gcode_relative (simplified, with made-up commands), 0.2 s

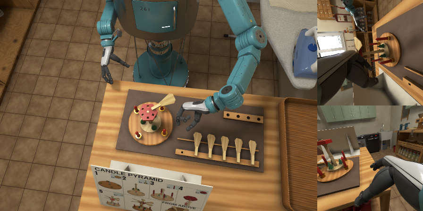R 367 -168 86, 46 59 -66, 81 -58 4, 96, tips 15 -12 123, 21 106 124, 4 106 125. L 634 147 182, 67 -31 -67, 44 90 2, 15, tips 15 -25 125, 16 -68 125, 7 -43 74. Base. Camera 852 85 1034, -33 -5 -94, -7 100 -3

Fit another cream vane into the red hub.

T2 G91 G1 X23.7 Y29.9 Z-35.3 A0.0 B-1.2 C8.5 S15.0
